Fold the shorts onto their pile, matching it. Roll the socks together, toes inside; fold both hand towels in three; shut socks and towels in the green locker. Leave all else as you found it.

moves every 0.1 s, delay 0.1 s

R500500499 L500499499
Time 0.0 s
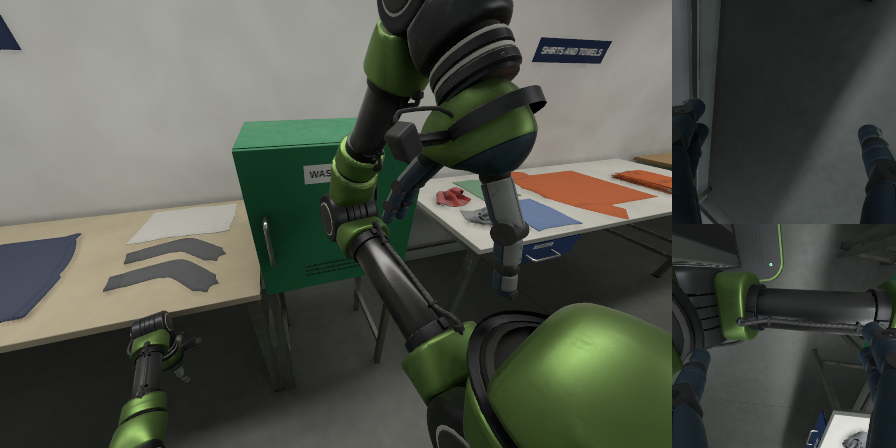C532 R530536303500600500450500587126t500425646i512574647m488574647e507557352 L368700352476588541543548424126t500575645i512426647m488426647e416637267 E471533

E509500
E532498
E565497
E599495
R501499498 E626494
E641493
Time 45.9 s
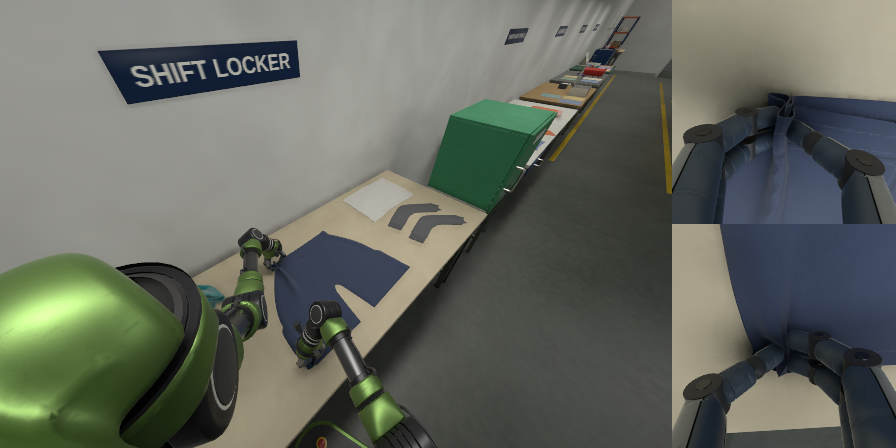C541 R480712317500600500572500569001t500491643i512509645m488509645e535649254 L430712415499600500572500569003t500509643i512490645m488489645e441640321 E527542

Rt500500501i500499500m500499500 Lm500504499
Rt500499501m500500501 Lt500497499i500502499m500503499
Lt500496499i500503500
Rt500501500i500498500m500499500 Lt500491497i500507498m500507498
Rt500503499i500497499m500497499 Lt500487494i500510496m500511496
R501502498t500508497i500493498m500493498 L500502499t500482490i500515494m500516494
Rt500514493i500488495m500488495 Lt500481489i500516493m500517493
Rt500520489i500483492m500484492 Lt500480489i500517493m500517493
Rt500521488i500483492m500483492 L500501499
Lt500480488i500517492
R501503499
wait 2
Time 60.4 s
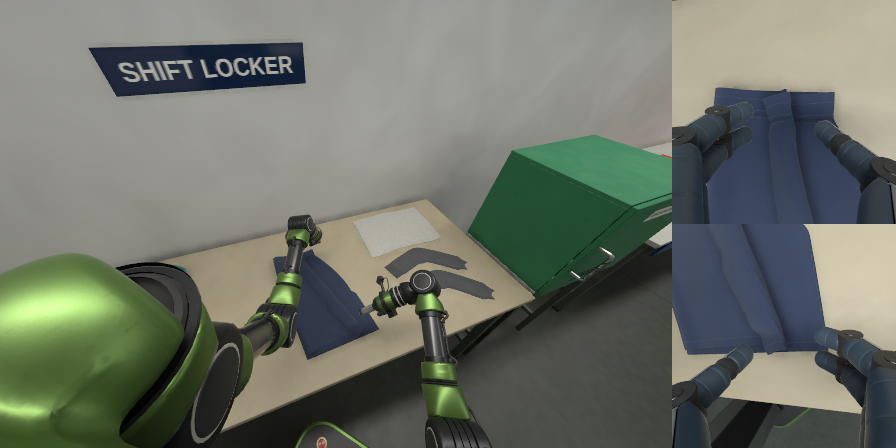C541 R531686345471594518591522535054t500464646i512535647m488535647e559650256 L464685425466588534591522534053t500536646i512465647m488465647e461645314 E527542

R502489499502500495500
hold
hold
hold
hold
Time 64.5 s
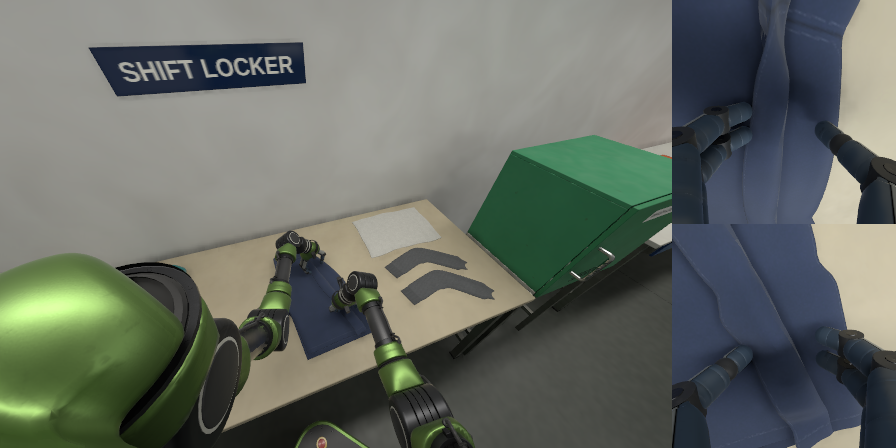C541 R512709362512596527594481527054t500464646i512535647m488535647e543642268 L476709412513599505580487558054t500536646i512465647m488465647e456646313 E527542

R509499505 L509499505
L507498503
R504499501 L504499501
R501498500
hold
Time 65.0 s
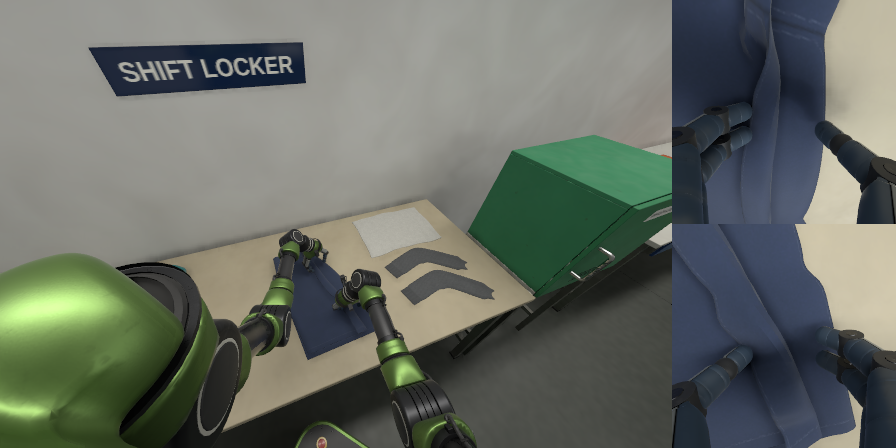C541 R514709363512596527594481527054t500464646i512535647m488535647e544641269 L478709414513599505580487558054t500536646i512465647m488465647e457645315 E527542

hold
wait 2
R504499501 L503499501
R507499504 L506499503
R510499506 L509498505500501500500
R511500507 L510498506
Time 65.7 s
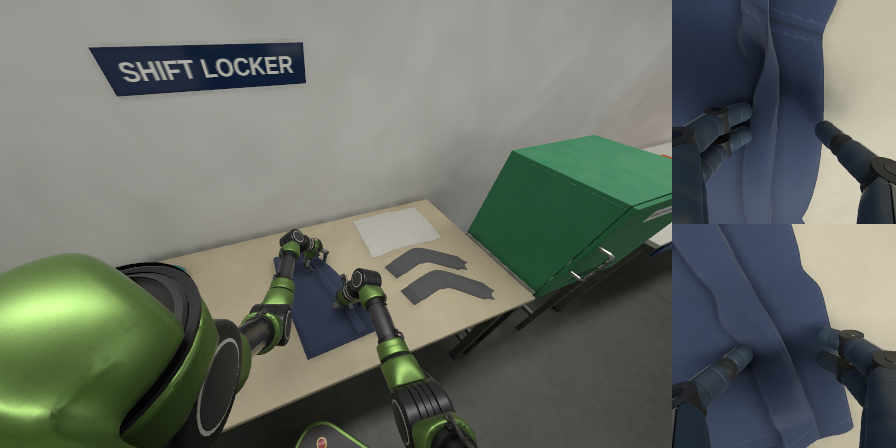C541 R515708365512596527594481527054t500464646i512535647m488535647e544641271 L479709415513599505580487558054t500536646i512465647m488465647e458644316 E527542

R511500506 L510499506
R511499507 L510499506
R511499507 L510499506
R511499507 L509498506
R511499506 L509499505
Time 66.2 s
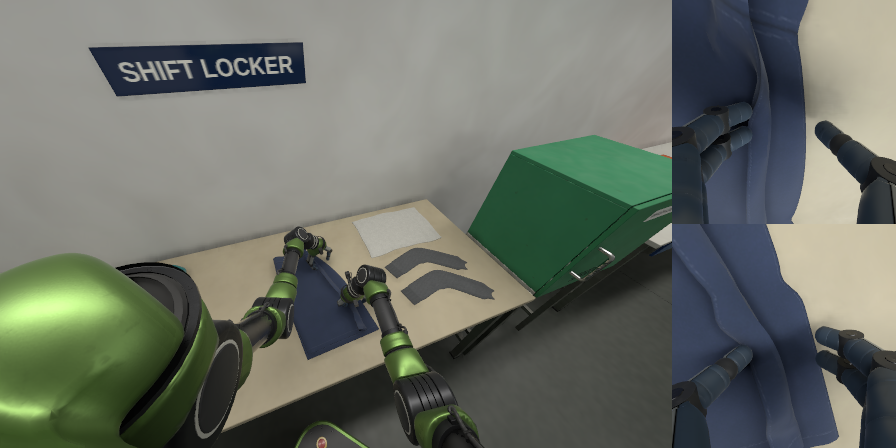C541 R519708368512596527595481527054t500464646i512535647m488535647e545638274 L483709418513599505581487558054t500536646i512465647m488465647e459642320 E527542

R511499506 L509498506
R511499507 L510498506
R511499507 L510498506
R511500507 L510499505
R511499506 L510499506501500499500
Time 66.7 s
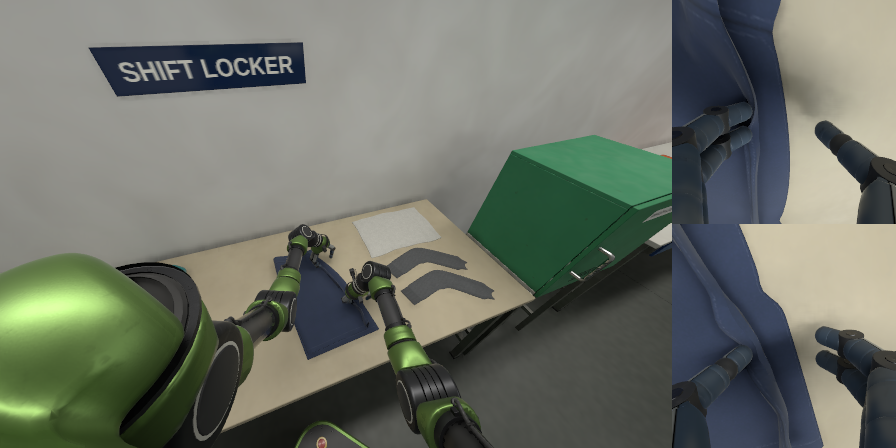C541 R524709371512596527594481527054t500463646i512535647m488535647e547636277 L487709421513599504581487558054t500536646i512465647m488464647e461639323 E527542

R511499507 L509499505
R511499506 L509499505
R511498506 L509497505
R510495505 L509494505
R508491504 L507491504
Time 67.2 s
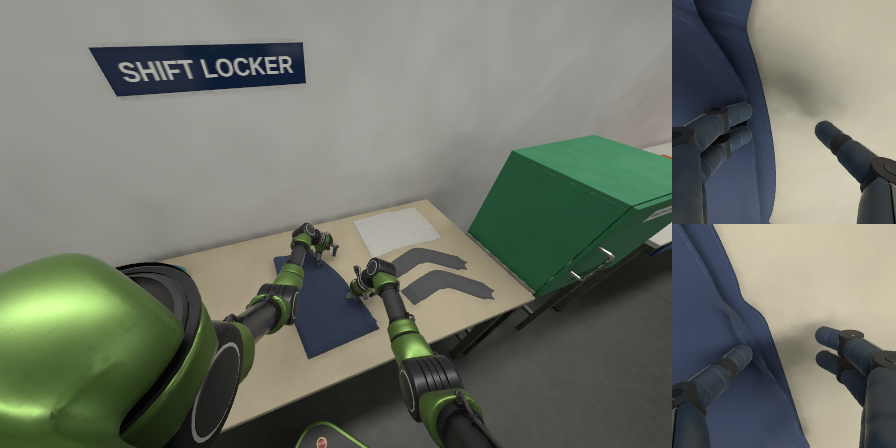C541 R528708375512596527595481527054t500463646i512535647m488535647e549633280 L491708424514599505581486558054t500536646i512464647m488464647e462636326 E527542

R506486503 L505486502
R504482501 L503481501
R502478500 L502478500
R502477499 L502476500
R502477500 L502476499
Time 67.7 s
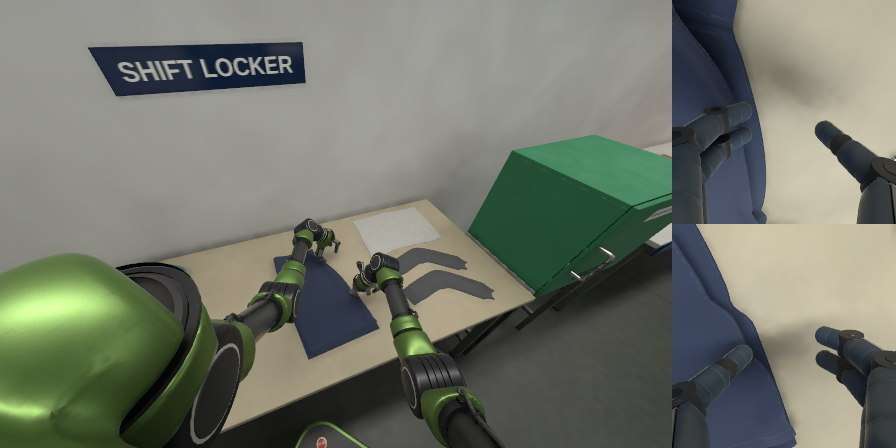C542 R530702376512596527594481527054t500463646i512535647m488535647e549633280 L492702425514599505581486558054t500536646i512464647m488464647e463636326 E527542

R502477500 L502476499
R502478500 L502478499
R501484499 L501484500
hold
L500496499
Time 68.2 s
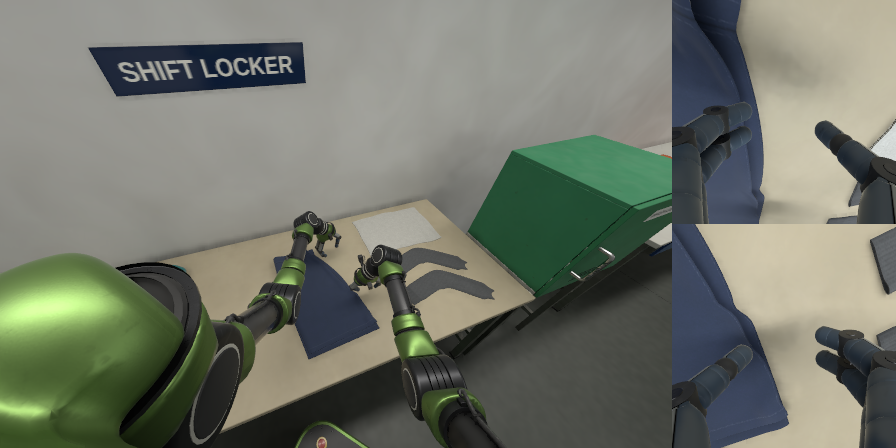C541 R530694376512596527594481527054t500463646i512535647m488535647e549634280 L493694425514599505581486558054t500536646i512464647m488464647e463637326 E527542

R500498499
hold
hold
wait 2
R501496498e500494502 L501495498e501494503
R501490498e500488502 L501489498e501488503
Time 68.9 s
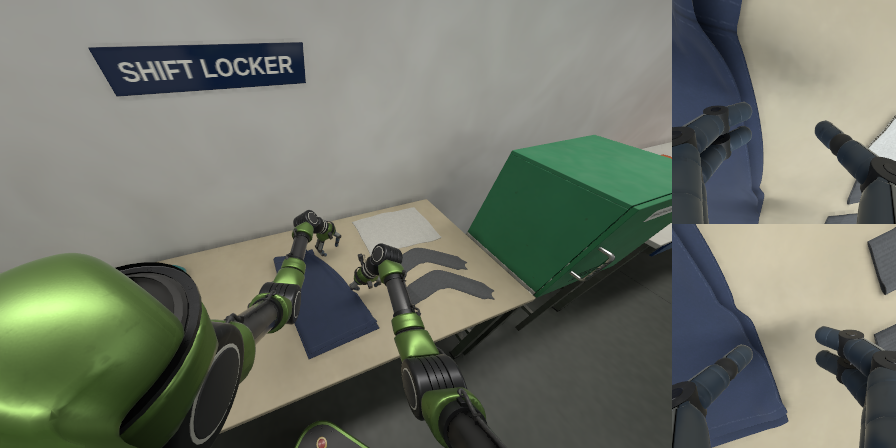C542 R530694377512596527594481527054t500463646i512535647m488535647e549633280 L493694425514599505581486558054t500536646i512464647m488464647e463637326 E527542

R500482498e500480502 L501481498e501480503
R500474498e500474503 L500474498e500474503
R500467498e500471503 L500467498e500471503
R500465499e500470503 L500465498e500470503
R501467499e500470503 L500467498e500470503
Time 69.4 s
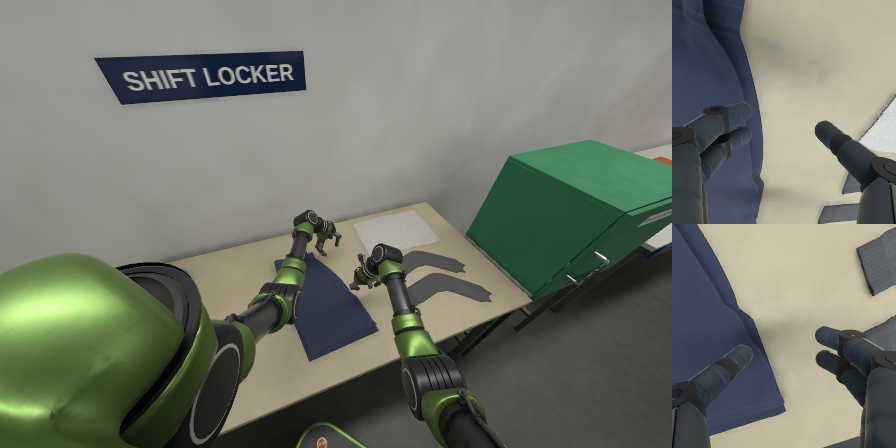C542 R530693376512596527594481527054t500463646i512535647m488535647e549633280 L493693425514599505581486558054t500536646i512464647m488464647e463636326 E527542

R501470499e500470503 L500470498e501470503
R501472498e500470503 L500472499e501470503
R500472498e500470502 L500472499e501470503
R500471498e500470502 L501470499e501470503
R500471498e500470503 L501471498e501470503
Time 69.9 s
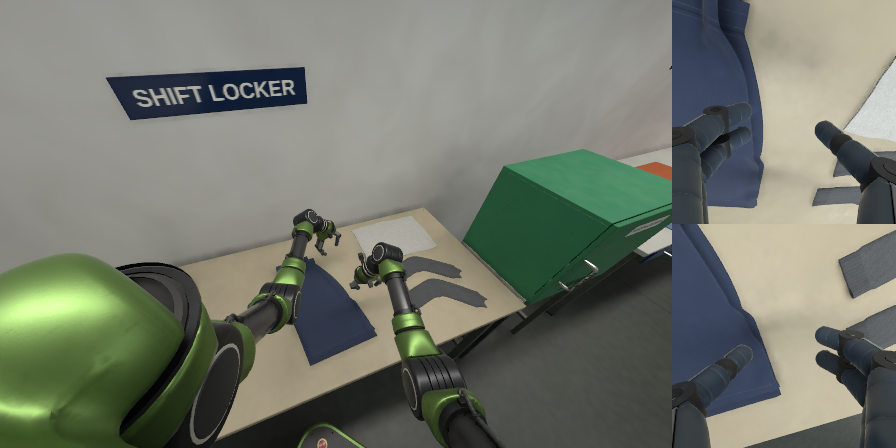C542 R530692376512596527594481527054t500463646i512535647m488535647e549633279 L493692425514599505581486558054t500536646i512464647m488464647e463636325 E527542

R500471498e500470503 L501471498e501470503
R501472498e500470503 L500472498e500470503
R501472499e500470503 L500472498e500470503
R501474499e500470503 L500473498e500470503
R500478499e500470503 L500477498e501470503
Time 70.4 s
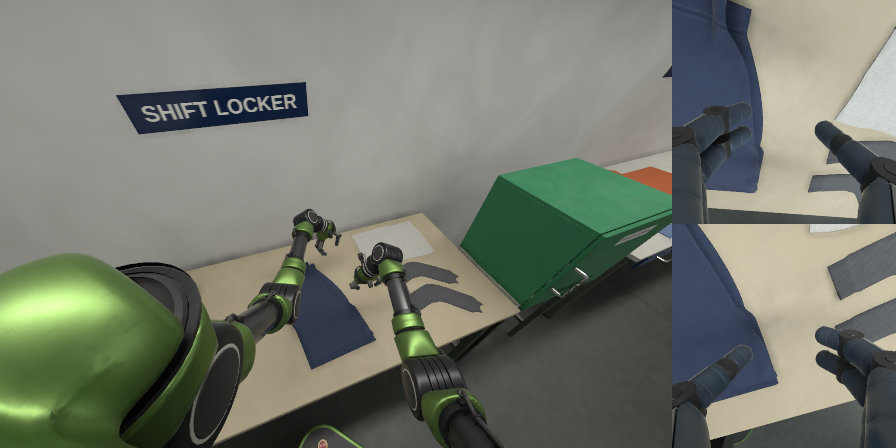C541 R530692376512596527594481527054t500463646i512535647m488535647e549632280 L493692425514599505581486558054t500536646i512464647m488464647e463636325 E527542

R500484498e500477503 L501484498e501476504
hold
hold
hold
L500498499
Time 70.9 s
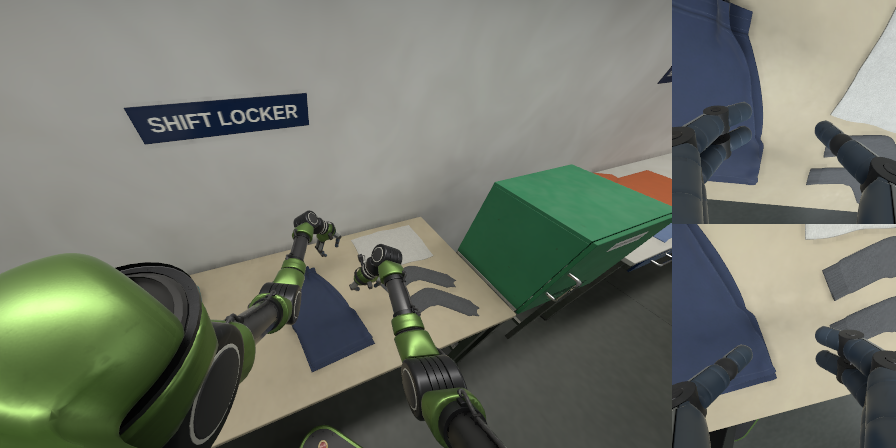C541 R530694376512596527594481527054t500463646i512535647m488535647e549634280 L493694425514599505581486558054t500536646i512464647m488464647e463637326 E527542

hold
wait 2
B501498503
B502495510
B504491519
B506487527
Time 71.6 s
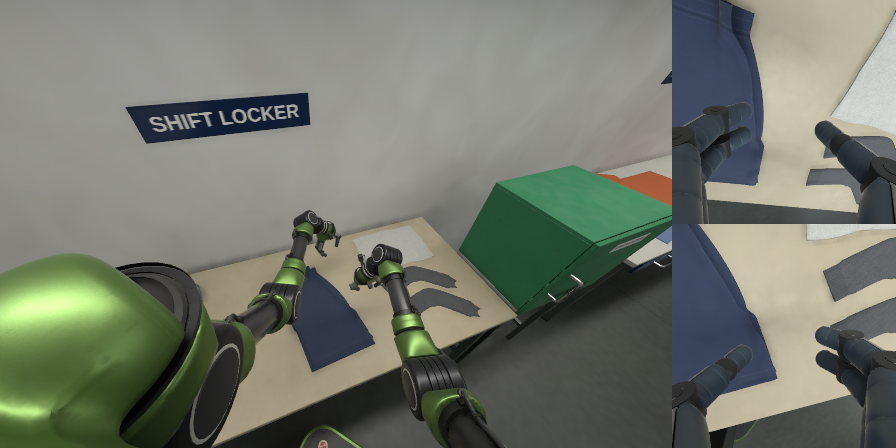C542 R531694376512596527594481527054t500463646i512535647m488535647e550634280 L493694425514599505581486558054t500536646i512464647m488464647e463637325 E527542

B508482535
B509478543
B511475550
B513472557
B515469563
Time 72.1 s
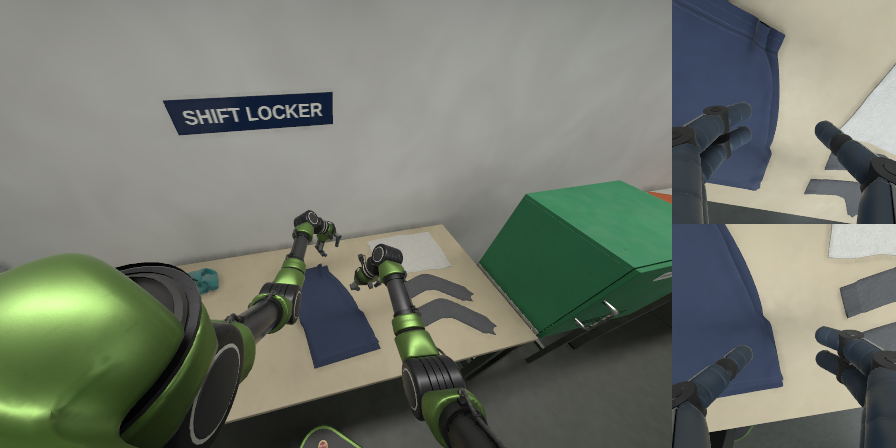C541 R531694376512596527594481527054t500463646i512535647m488535647e550634281 L493694425514599505581486558054t500536646i512464647m488464647e463637325 E527542

B516467569
B518465574
B519462578
B520460581
B520459584
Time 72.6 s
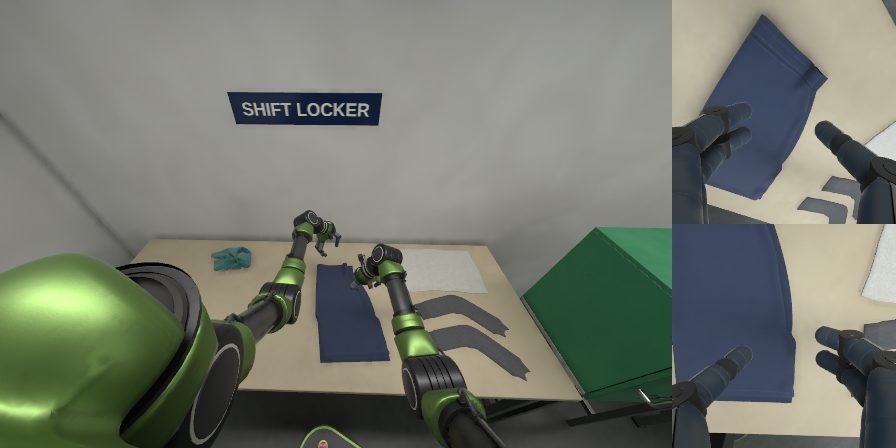C542 R531694376512596527594481527054t500463646i512535647m488535647e550634281 L493694425514599505581486558054t500536646i512464647m488464647e463637324 E527542

B521459587
B521458588
B521458588
B521458587
B521458586
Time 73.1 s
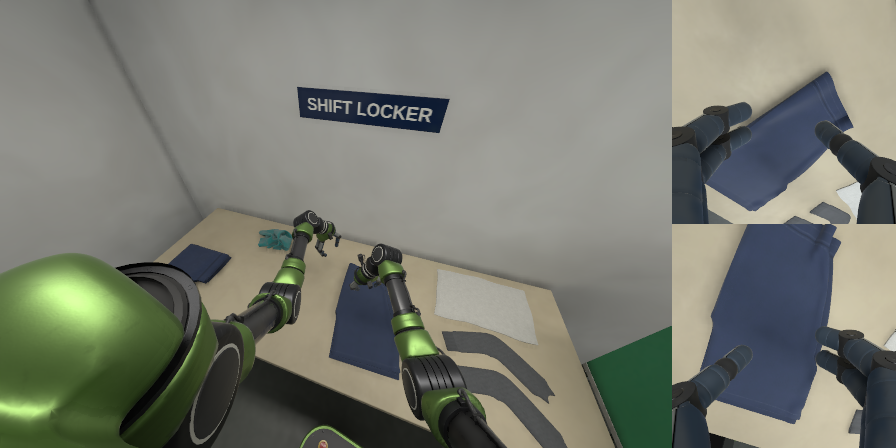C541 R530694377512596527594481527054t500463646i512535647m488535647e550633281 L493694425514599505581486558054t500536646i512464647m488464647e462637325 E527542

B521459584
B520461581
B519463578
B517465573
B516467568
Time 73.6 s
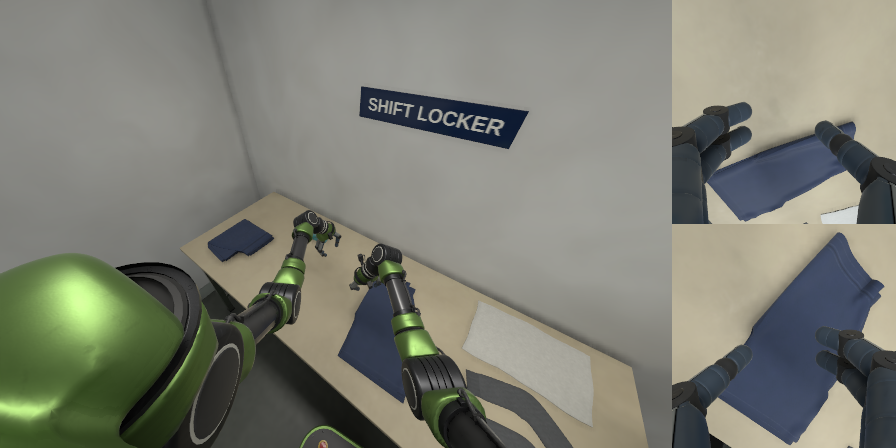C541 R530694377512596527594481527054t500463646i512535647m488535647e549634281 L493694425514599505581486558054t500536646i512464647m488464647e462637325 E527542

B514470562
B513472556
B511476549
B509479542
B507484534
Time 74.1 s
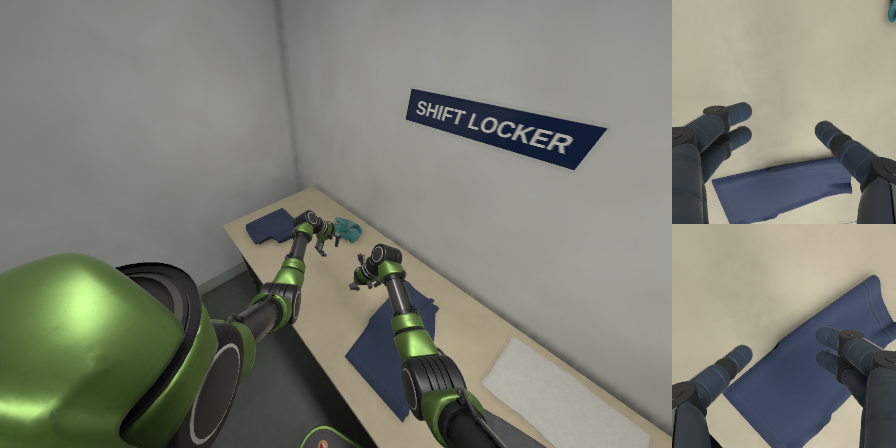C541 R530694377512596527594481527054t500463646i512535647m488535647e549634280 L492694425514599505581486558054t500536646i512464647m488464647e462637325 E527542

B506487526
B504491518
B502495509
hold
hold
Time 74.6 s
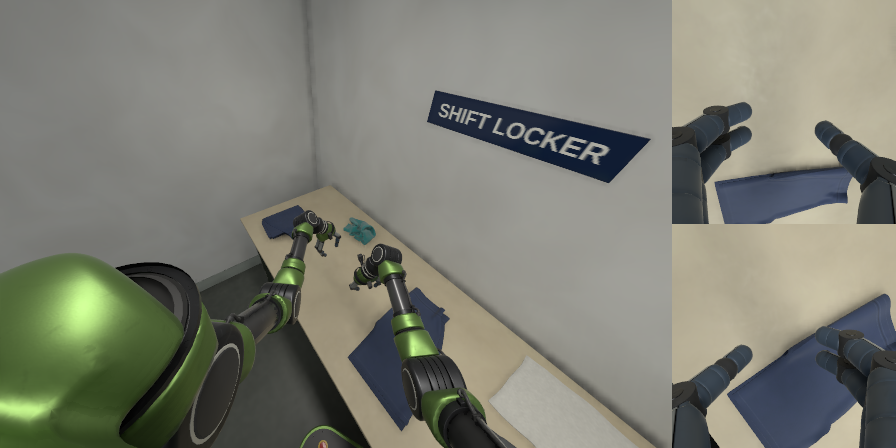C542 R530694376512596527594481527054t500463646i512535647m488535647e549634279 L492694425514599505581486558054t500536646i512464647m488464647e462637325 E527542

hold
E497500
E479506
E449514
E415524
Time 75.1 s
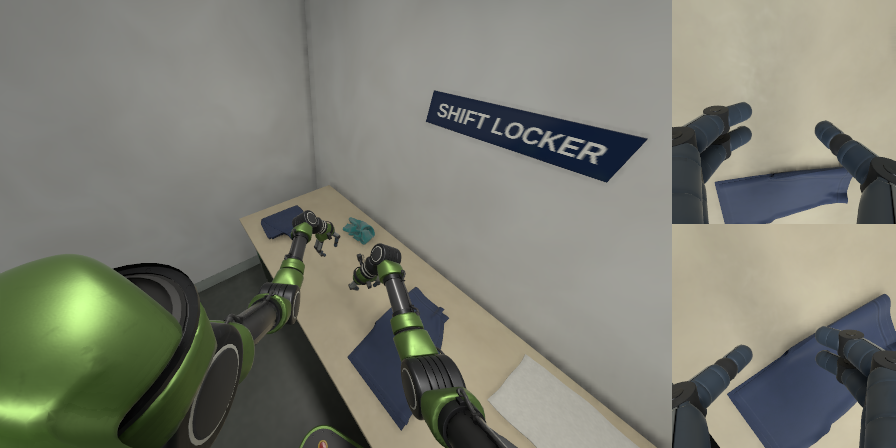C542 R525694378511596527593481530054t500463646i512535647m488535647e548633281 L486694425513599506578486561054t500536646i512464647m488464647e460637324 E525543

E393531
E389532
E406527
E439517
hold
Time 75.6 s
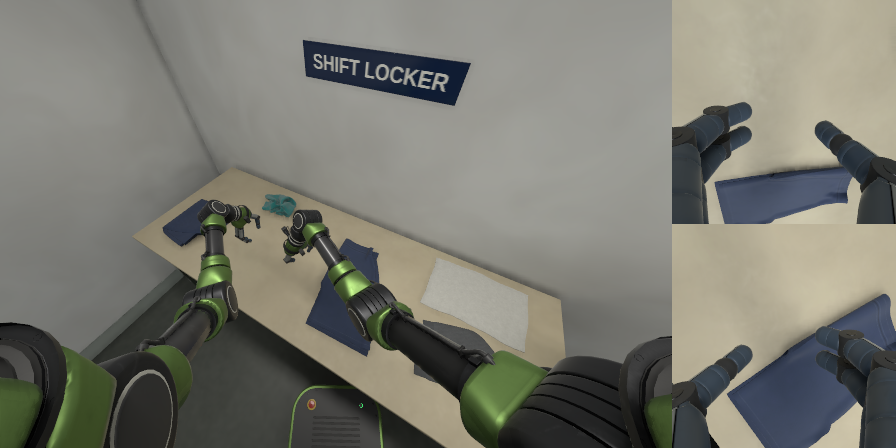C550 R451691373496596529567481572054t500463646i512535647m488535647e517631300 L394691395509599511539486591054t500536646i512464647m488464647e420634294 E496551

hold
hold
hold
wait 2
R519506496499499499500t500499500i500502500m500501500 L517506497499500501500t500502500i500499500m500499500
R536514494499498498500t500498500i500503500m500502500 L533513495498500501500t500503500i500498500m500498500
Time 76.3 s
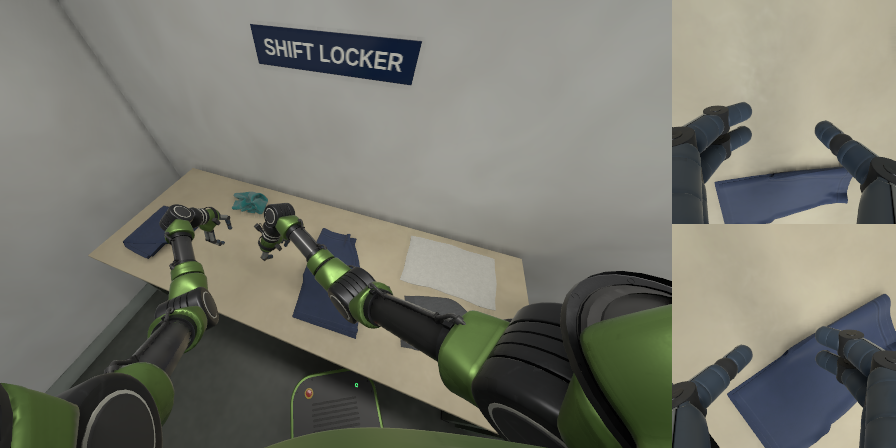C551 R441691369494596529562481576054t500463646i512535647m488535647e513631301 L383691388508599512533486593054t500536646i512464647m488464647e416634289 E492552

R551521492498497496500 L547520493497500502500
R555522491498497496500t500497500i500503500m500503500 L551520493t500502500i500497500m500498500
R556522491497497496500t500498500i500502500 L552521493497500502500m500498500
R555522491497497496500t500498500i500502500m500503500 L551522493497500502500t500502500i500498500m500497500
R554522491498497496500 L550522493497500502500m500498500
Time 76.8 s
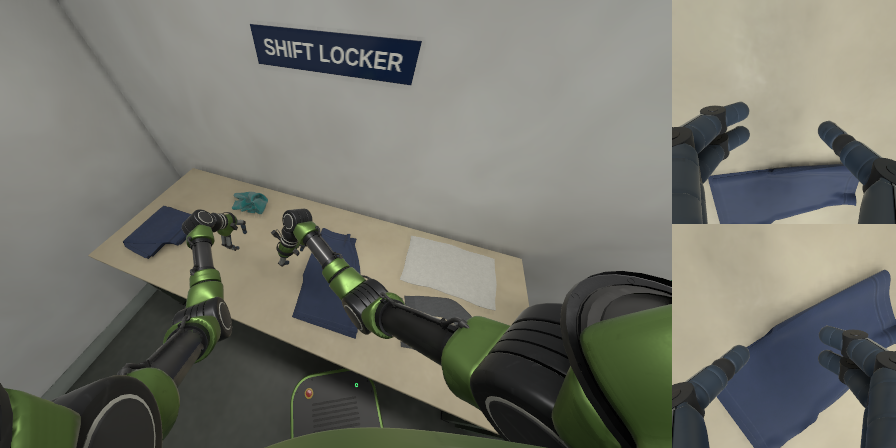C551 R461699366498597526558480579061t500460646i512538647m488538647e524640295 L401699386506599508533490594060t500539646i512462647m488462647e426641284 E492552

R553522491498497495500t500498500i500502500m500502500 L549522494497499502500t500503500i500498500m500498500
R554523491498498495500 L550522493497499502500
R554523491497498495500t500497500i500503500m500502500 L550522493497500502500t500502500i500497500m500498500
R555523491497497496500t500498500i500502500m500502500 L550522493498500502500
R554522492498497496500t500498500i500502500m500503500 L550522493498500502500t500502500i500498500m500497500
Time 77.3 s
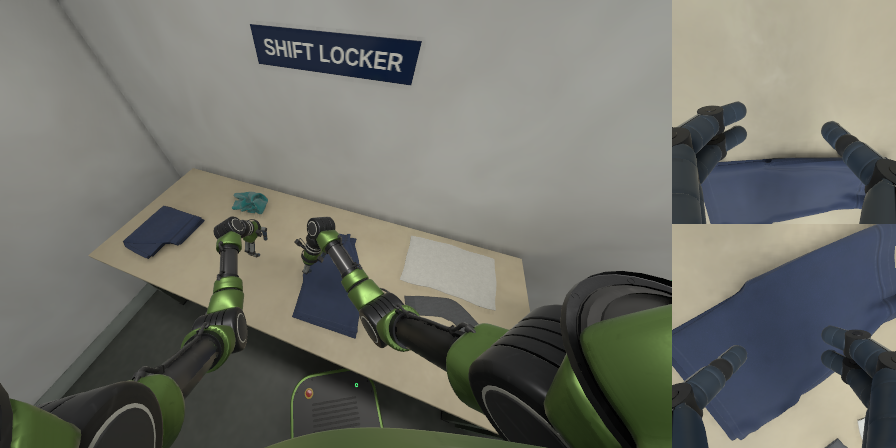C551 R483709363503597522554480582066t500458646i512541647m488541647e535646289 L421709383503600504533496594066t500542646i512459647m488459647e435644281 E492552

R551522492498497496500m500502500 L549522493498500502500m500498500
R547522491498497496500t500499500 L548521492497500502500i500499500
R539521491497497497500i500501500 L545520490
R532520491496496499500 L542520488
R524519492495496500500 L539520486
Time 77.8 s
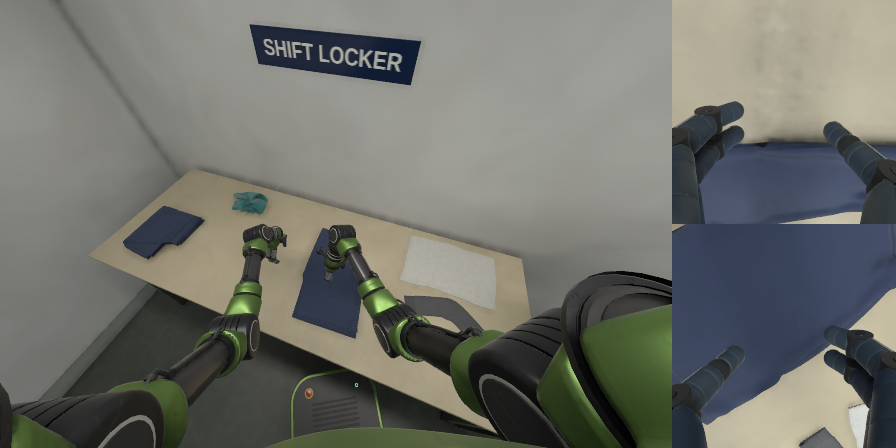C551 R503718360506598519549480585069t500456646i512542647m488543647e541649285 L440718381500600500533500594069t500544646i512458647m488458647e442646279 E492552

R520519492494496501500 L537519485
R516518492494496501500 L536518484
R515518492495496501500 L536518484
R515519492495496501500 L536519484
R515519492495496501500 L536519485
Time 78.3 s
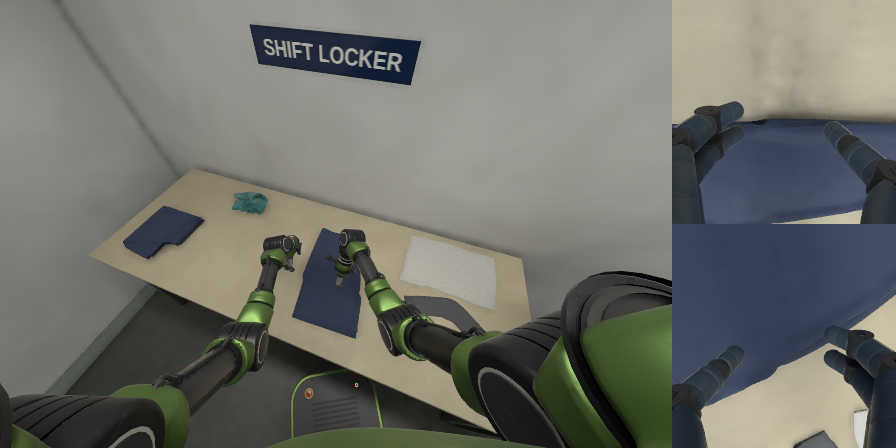C551 R511726357504599512544488589069t500456646i512543647m488543647e543649287 L456726375500600500533500594069t500544646i512458647m488457647e447648274 E492552

R515518493495496501500 L533519485
R513518494495496501500 L530518487
R509517495496497501500 L522517490
R506517496496499501500 L515517493
R503517498497500501500 L508517496
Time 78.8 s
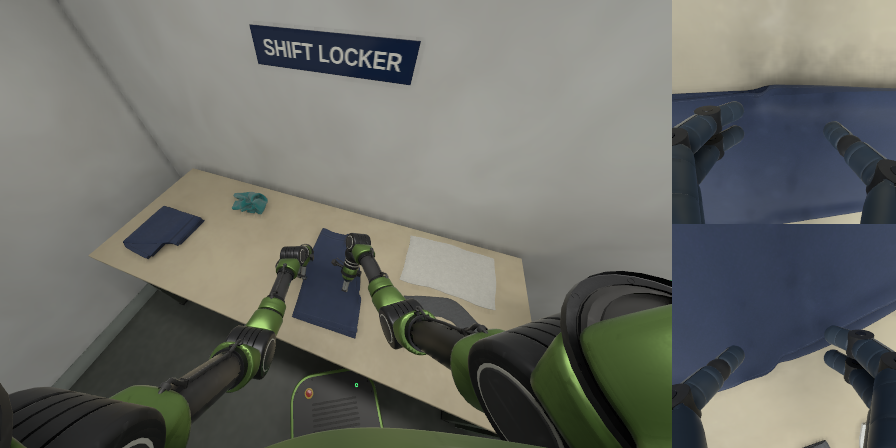C551 R516734355502600505539495592069t500456646i512543647m488543647e543647291 L468734370500600500533500594069t500544646i512458647m488457647e450648273 E492552

R501517499497500501500 L504517497
R500517499 L501517498
R500515499498500501500 L500516499
R500510498
R501505499499500501500 L500505499
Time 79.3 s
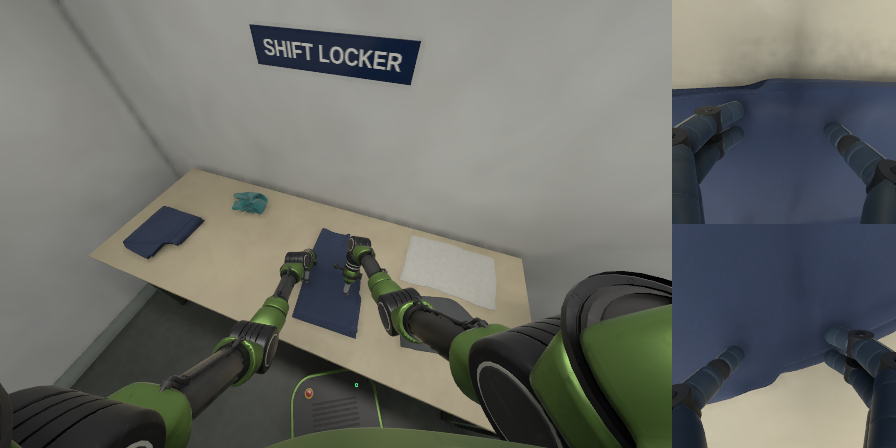C551 R516742355500600501539499592069t500456646i512543647m488543647e542644297 L470742369500600500533500594069t500544646i512458647m488457647e451647277 E492552

hold
R500499499
hold
hold
R500499499
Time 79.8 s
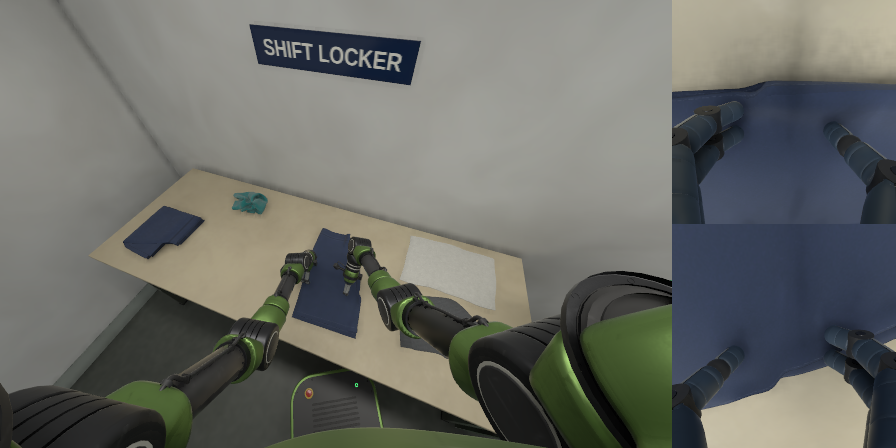C551 R516743355500600500539500592069t500456646i512543647m488543647e542643298 L470743369500600500533500594069t500544646i512458647m488457647e451646277 E492552

hold
R499499499 L499499499
hold
L499499498
L499499498
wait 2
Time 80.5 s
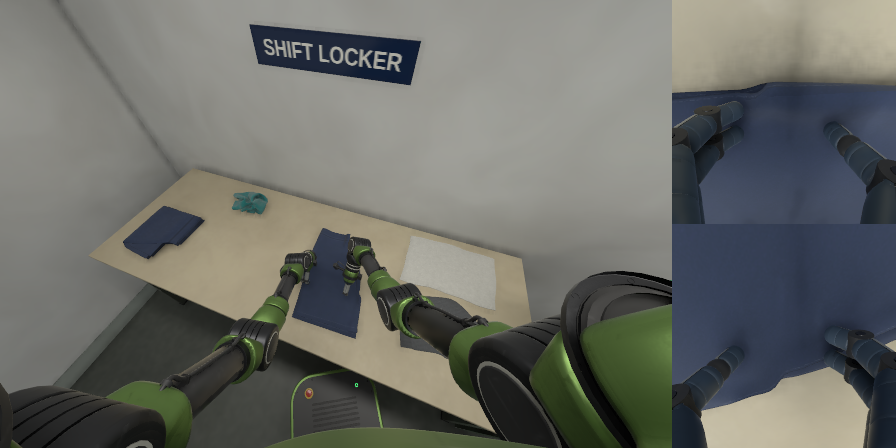C551 R516743355500600500539500592069t500456646i512543647m488543647e542643298 L469743369500600500533500594069t500544646i512458647m488457647e451647277 E492552

hold
R500500499 L500500499
R500501499 L500501499
R500502499 L500501499
R500502499 L500501499
R500503498 L500501499
R500503498 L500501499
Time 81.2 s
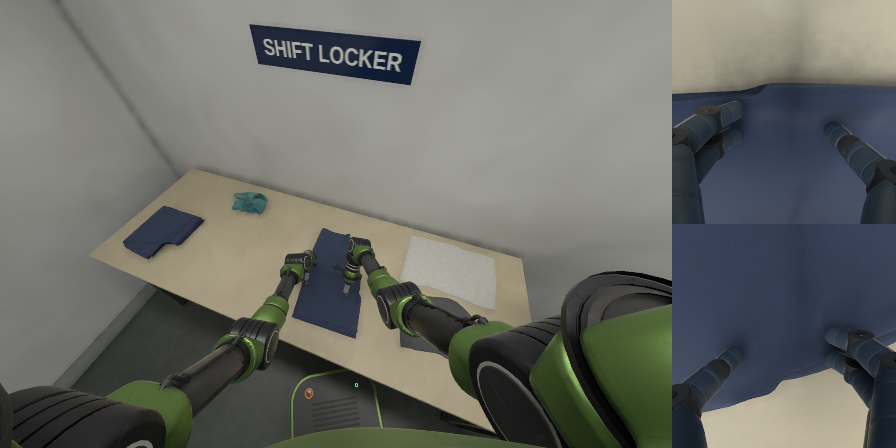C551 R516744355500600500539500592069t500456646i512543647m488543647e542643299 L469743369500600500533500594069t500544646i512458647m488457647e451646277 E492552

R500503499 L500501499
R500503499
R500503499 L500501499
R500503499
R500502499 L500501499
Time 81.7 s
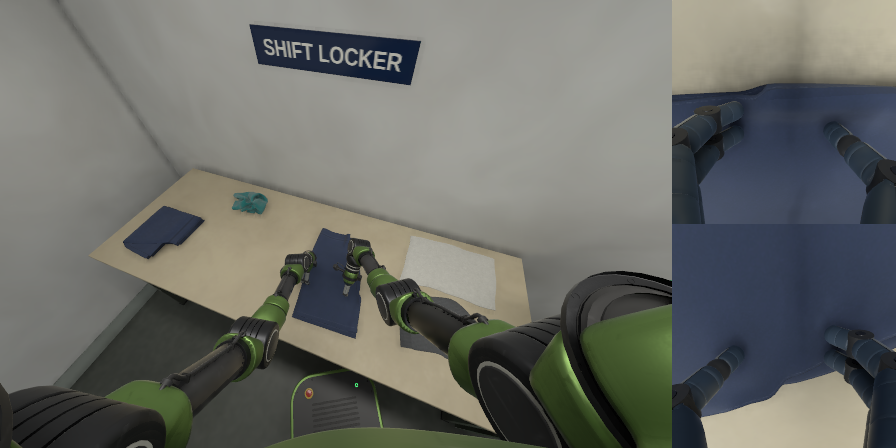C551 R516745355500600500539500592069t500456646i512543647m488543647e541641301 L469744369500600500533500594069t500544646i512458647m488457647e451646278 E492552

R500502499 L500501499
R501502498
L500501499
Ri500501500
Rm500501500 L500501499
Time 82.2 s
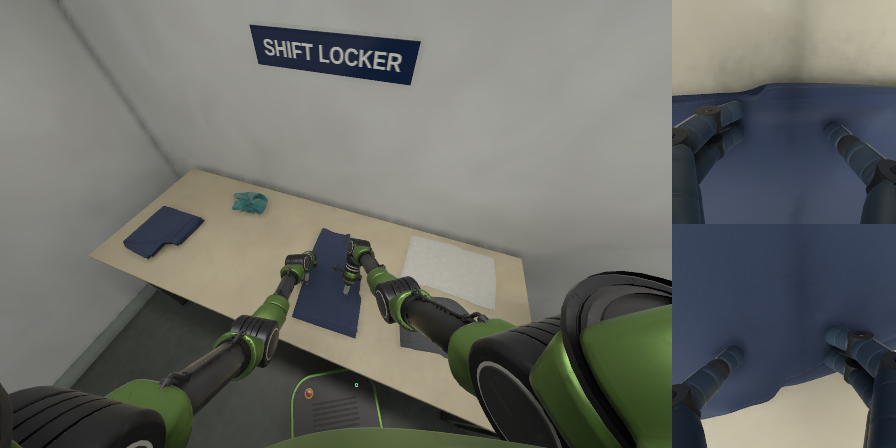C551 R516746355500600500539500592069t500456645i512542647m488542647e541641302 L469745370500600500533500594069t500544646i512458647m488457647e452646279 E492552

L500501499
R500502498 L500501499
Ri500502500 L500501499
R500501498 L500501499
L500502499
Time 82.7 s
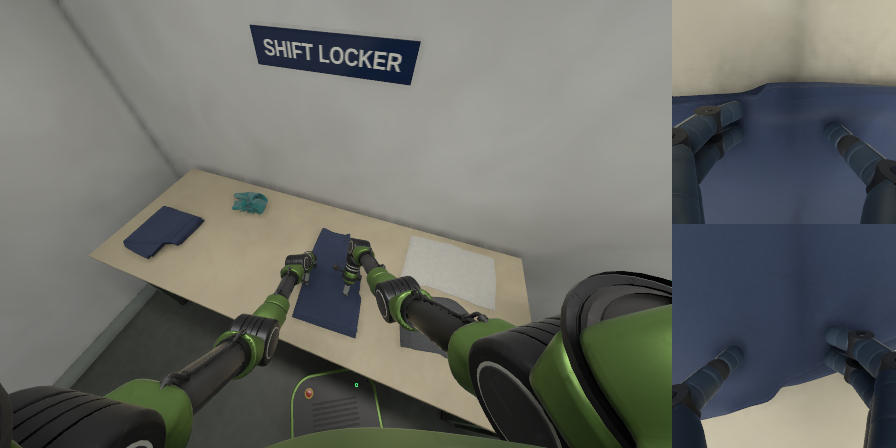C551 R516746355500600500539500592069t500456645i512543646m488543646e541641303 L469745370500600500533500594069t500544646i512458647m488457647e452645279 E492552

hold
Rt500503500i500498500m500498500 Lt500497500i500502500m500502500
Rt500509499i500493500m500493500 L500501499t500491499i500507499m500507499
Rt500514498i500489499m500489499 L500502499t500485498i500511499m500512499
R501502498t500514498i500489499m500489499 Lt500486498i500512499m500512499
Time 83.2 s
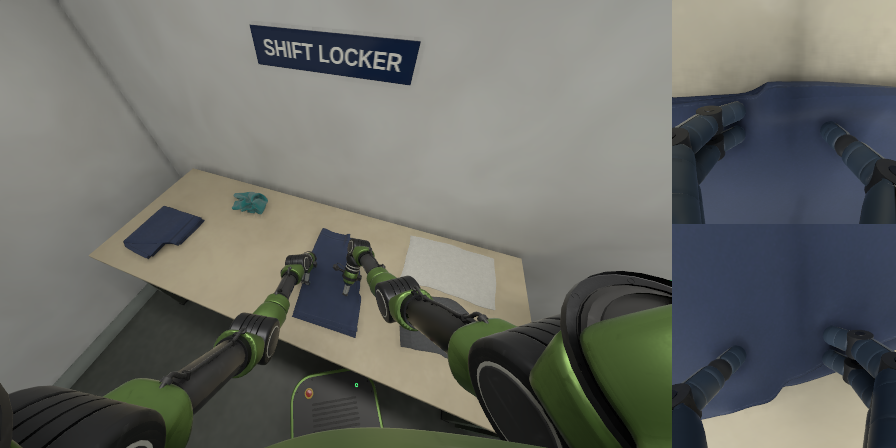C551 R516746355500600500539500592058t500463645i512538646m488538646e541641303 L469746370500600500533500594056t500536645i512463646m488462646e452645280 E492552

Ri500491500 Lt500491499m500509500
Rt500504500m500495500 Li500506500m500507500
Rt500501501m500496501 L500502498i500504500
R500501497
Rt500499501i500499500m500499500 Lt500501501i500501501m500501501
Rt500496501i500502501m500503500 Lt500505501i500496501m500497501
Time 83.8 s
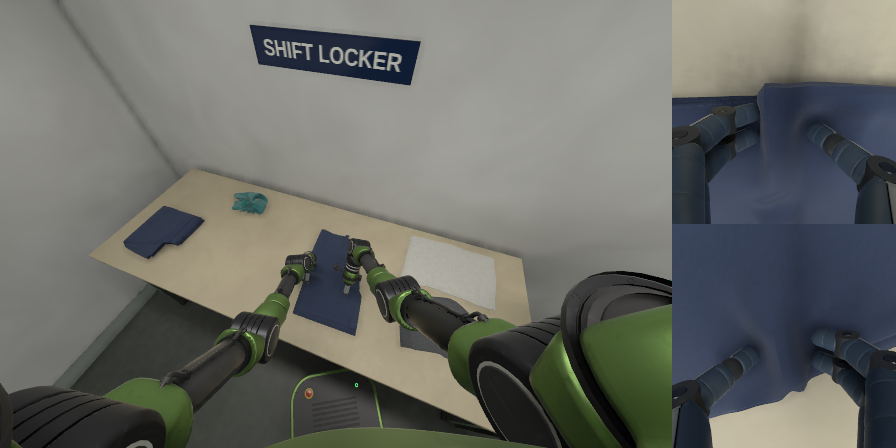C551 R516746356500600501539500592043t500470644i512531646m488530646e541641303 L469746370500600500533500594041t500529644i512471646m488470646e452645281 E492552

Rt500492501i500506501m500507500 Lt500509501i500492501m500493501
Rt500491501i500507501m500508501 Lt500510501i500491501m500492501
Rt500491501i500507501m500507501 L500501498t500509500i500491500m500491500
Ri500506501m500506501 Lt500507500i500492500m500492500
Rt500495500i500505500m500505500 Li500493500m500493501
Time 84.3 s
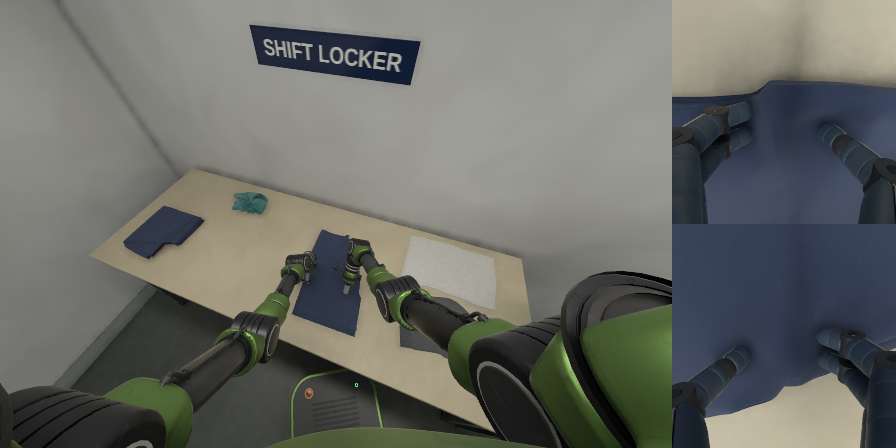C551 R516746355500600500539500592059t500461645i512537647m488537647e541641303 L469746370500600500533500594060t500540645i512463646m488462646e452645281 E492552

Rt500496500i500505500 L500502498
Rt500503500i500498500m500498500 Lt500497500i500502500m500502500
Rt500510499i500492500m500492500 Lt500487498i500511499m500510499
Rt500518497i500486498m500486498 Lt500478496i500518498m500518498
Rt500520495i500483497m500484497 Lt500476494i500520497m500520497
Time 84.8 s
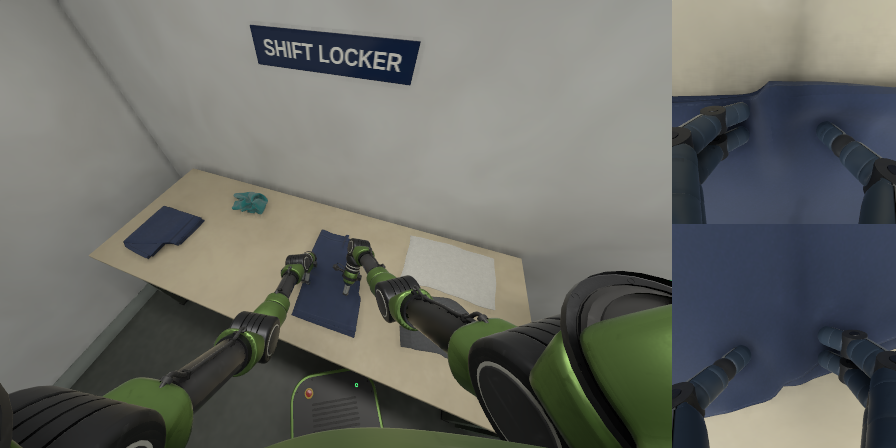C551 R516746355500600500539500592048t500468644i512533646m488533646e541641303 L469746370500600500533500594044t500530644i512469646m488468645e452645281 E492552

Rt500515497i500486498m500487498 Lt500483496i500515497m500516497
Rt500507500i500492500 Lt500494499i500508499m500509499
Rt500501502m500497501 Lt500500502i500503501m500504501
R500501497t500499502i500498501 L500501499t500503503i500500502m500501502
Rt500498501i500499501 Lt500504503i500499502m500499502
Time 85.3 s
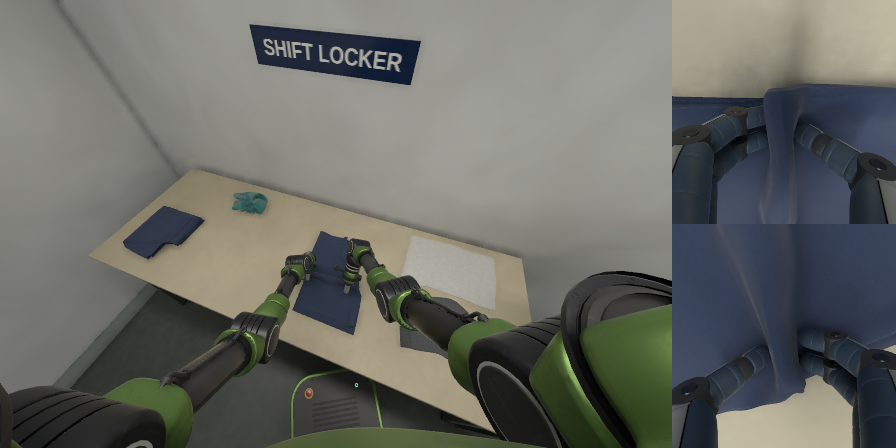C551 R516746355500600500539500592023t500481643i512521645m488521645e541641303 L469746370500600500533500594018t500517642i512482645m488482644e452645280 E492552

Rt500498501m500500501
Rt500497501 Lt500503502
R500503498i500500501
Rt500496501i500501501m500501501 Lt500503501i500498501m500498501
R500502497t500493502i500505501m500505501 L499502498t500507501i500494501m500494501
Rt500490502i500509501m500509501 Lt500512501i500489501m500489501
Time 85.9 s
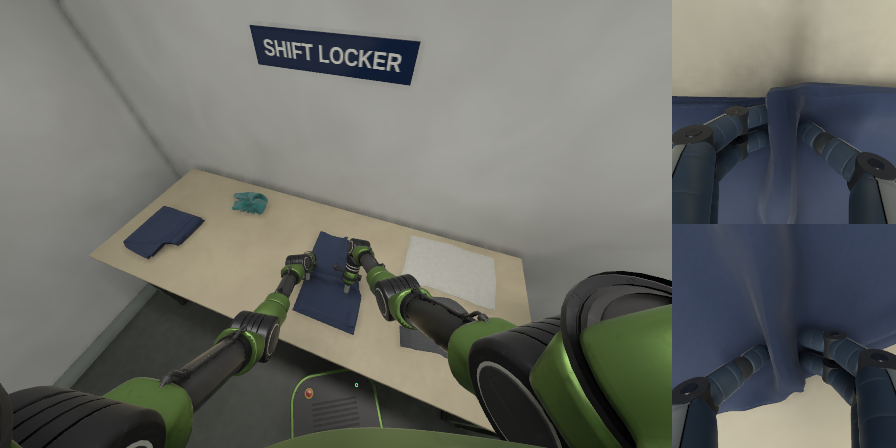C551 R516746356500600501539500592025t500479644i512521645m488521646e541640304 L469746370500600500533500594021t500520644i512481645m488481645e452645281 E492552

Rt500490501i500510501m500510501 L499501498t500512501i500488501m500488501
R501502498t500490501i500509501m500509501 Lt500510501i500488501m500489502
Rt500491501i500508501m500508501 L500502498t500508501i500490501m500491502
Rt500493501i500507501m500507501 Lm500492502
R501502497t500494501m500506501 Li500494501m500493501
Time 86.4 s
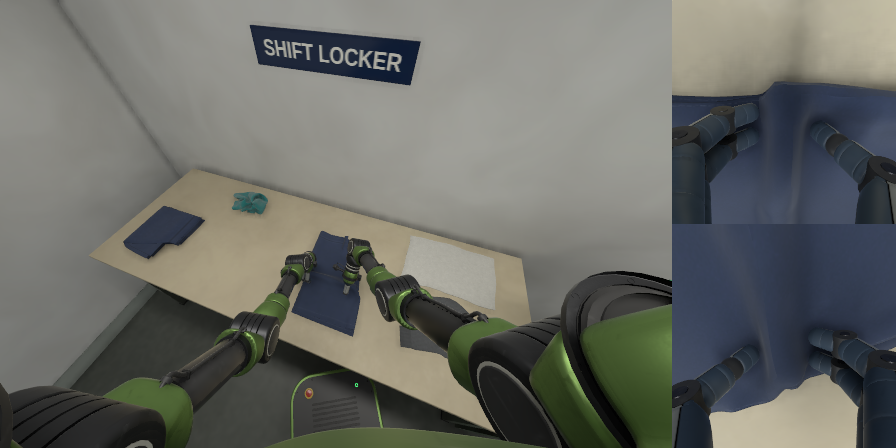C551 R516746356500600500539500592045t500468645i512530646m488530646e541640303 L469746370500600500533500594047t500533645i512469646m488470646e452645281 E492552

Rt500502500i500499500m500499500 L500502497t500497500i500501500m500501500
Rt500512498i500492499m500491499 Lt500488498i500509499m500509499
Rt500521494i500484497m500484496 Lt500479494i500517497m500517497
Rt500523493i500482496m500481496 Lt500477492i500519495m500519495
R500501498t500517495i500484497m500485497 Lt500483494i500515496m500516496
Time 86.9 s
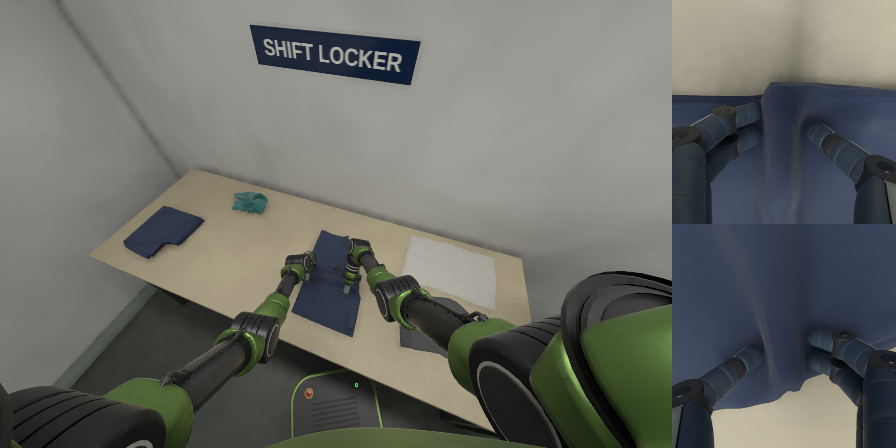C551 R516746355500600500539500592024t500481642i512522644m488522644e541640303 L469746370500600500533500594023t500519642i512478645m488479645e452645280 E492552

Rt500506500i500493500m500493500 Lt500495500i500507500m500507500
R500500498t500499502m500498501 L500500499t500501503i500501502m500502502
R500501498t500497503i500500502m500500502 L500501499t500503504i500499502m500500502
Rt500496503i500501502 Lt500503503
R500502498t500496503m500501502 Lm500499501
